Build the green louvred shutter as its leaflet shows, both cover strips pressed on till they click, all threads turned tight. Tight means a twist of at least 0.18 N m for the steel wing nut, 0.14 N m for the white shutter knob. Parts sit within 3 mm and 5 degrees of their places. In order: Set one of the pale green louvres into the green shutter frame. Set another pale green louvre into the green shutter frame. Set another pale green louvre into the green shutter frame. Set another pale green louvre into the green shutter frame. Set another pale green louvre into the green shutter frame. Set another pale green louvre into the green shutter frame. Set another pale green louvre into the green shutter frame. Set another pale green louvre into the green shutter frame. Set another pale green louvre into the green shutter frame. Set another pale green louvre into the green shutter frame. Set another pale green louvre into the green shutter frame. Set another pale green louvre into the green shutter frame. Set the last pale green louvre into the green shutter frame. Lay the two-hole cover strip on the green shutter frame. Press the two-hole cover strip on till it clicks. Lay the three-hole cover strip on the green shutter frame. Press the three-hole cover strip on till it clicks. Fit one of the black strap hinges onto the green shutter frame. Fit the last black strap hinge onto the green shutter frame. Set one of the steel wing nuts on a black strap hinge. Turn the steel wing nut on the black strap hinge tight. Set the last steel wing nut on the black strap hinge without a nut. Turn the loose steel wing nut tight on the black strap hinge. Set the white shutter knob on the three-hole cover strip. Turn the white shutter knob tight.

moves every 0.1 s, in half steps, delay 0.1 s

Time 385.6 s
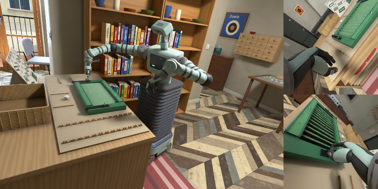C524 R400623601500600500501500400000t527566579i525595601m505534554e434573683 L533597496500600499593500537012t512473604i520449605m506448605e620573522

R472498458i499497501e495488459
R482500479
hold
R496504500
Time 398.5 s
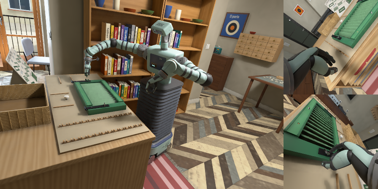C524 R399621605499600500500500400028t519524605i518576606m503553605e435560685 L533597496500600500593500537012t512473604i520449605m506448605e620573522

R503512466500534500500
R504514460500538500500e501458472
R503516462500536500500e502460468
R500518469500530500500e502468471
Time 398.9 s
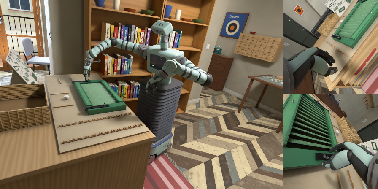C524 R401623597499600501474500404028t519524605i518576606m503553605e435556679 L533597496500600500593500537012t512473604i520449605m506448605e620573522

R496522483500518500500
R494524494
R493518500
hold
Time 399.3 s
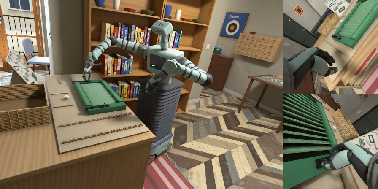C524 R402628594500600501463500407028t519524605i518576606m503553605e434556676 L533597496500600500593500537012t512473604i520449605m506448605e620573522

hold
hold
Rt500512499m500494500
hold
hold
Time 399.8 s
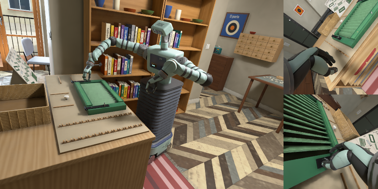C524 R402628594499600500463500407022t519529605i518576606m503550605e434556676 L533597496500600500593500537012t512473604i520449605m506448605e620573522

Rt500508498m501496500
Rt499511496m501493499
Rt499514494m501491497
Rt499514494m500490496
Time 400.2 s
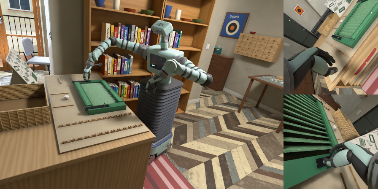C524 R402628595499600500463500407017t519532605i518576606m504549607e434556676 L533597496500600500593500537012t512473604i520449605m506448605e620573522

Rt498515493m500490494
Rt498516492m500491494
hold
hold
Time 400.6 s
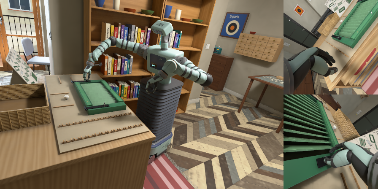C524 R402628595499600501463500407012t519536603i518576606m503546605e434556676 L533597496500600500593500537012t512473604i520449605m506448605e620573522

R493502496500532500500
R494502494500562500500
R494502494498572499500t499497502m501501501
R494502494497576501500t499497503m502501501
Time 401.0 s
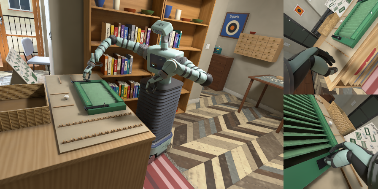C524 R402628595500600501438501422013t518536603i518576606m503547605e435550672 L533597496500600499593500537012t512473604i520449605m506448605e620573522

R493502496499576502500t500498502m503500501
R492504497500574500500t501503500m502497499e507482455
R494506498502548501500t503508497m500495497e508480465
R497504498502518501500t504512495m498492496
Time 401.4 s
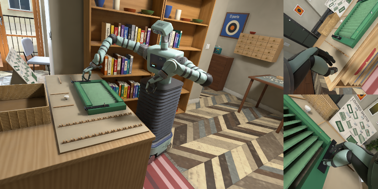C524 R402627594500600500406500465021t516529606i518576606m506550607e436548665 L533597496500600500593500537012t512473604i520449605m506448605e620573521

hold
Rt504508497
R496504500500504500500t506512495
R496504500500526500500t508517493
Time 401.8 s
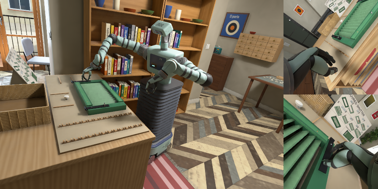C524 R402627594500600500405500468020t516530605i518576606m503550607e436548664 L533597496500600500593500537012t512473604i520449605m506448605e620573522

R496504500500546500500t509520492
R494504498500536500500t509522490
R494504498500516500500t508525489
hold
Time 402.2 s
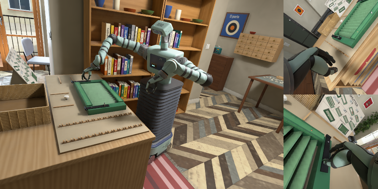C524 R402628594500600500400500491019t517532605i518576606m503551607e437548659 L533597496500600500593500537012t512473604i520449605m506448605e620573521

hold
R491504499500528500500
R491504499500552500500
R492504497500538500500
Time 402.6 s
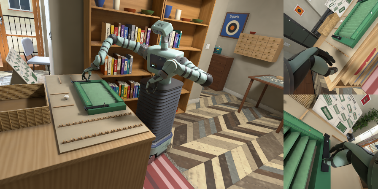C524 R402627594500600500400500505018t518533605i518576606m504552607e438548655 L533597496500600499593500537012t512473604i520449605m506448605e620573521

hold
hold
R490504501500530500500
R491504499500552500500
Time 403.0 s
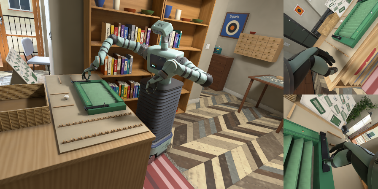C524 R402627594499600500402500519019t516533605i518576606m504553607e439549651 L533597496500600499593500537012t512473604i520449605m506448605e620573521

R493504500501536498500
R493506500501514498500
Rt506505497
Rt510508496
